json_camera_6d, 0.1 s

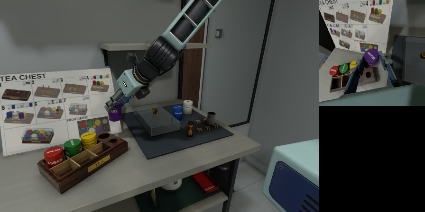R -159 -7 636, -59 46 67, 61 -29 74, 48. Camera 393, 0 -93 -36
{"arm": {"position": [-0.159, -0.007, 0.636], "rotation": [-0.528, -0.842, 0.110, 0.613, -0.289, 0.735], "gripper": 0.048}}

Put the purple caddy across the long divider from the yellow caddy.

{"arm": {"position": [-0.173, 0.006, 0.588], "rotation": [-0.543, -0.835, 0.094, 0.578, -0.290, 0.763], "gripper": 0.038}}
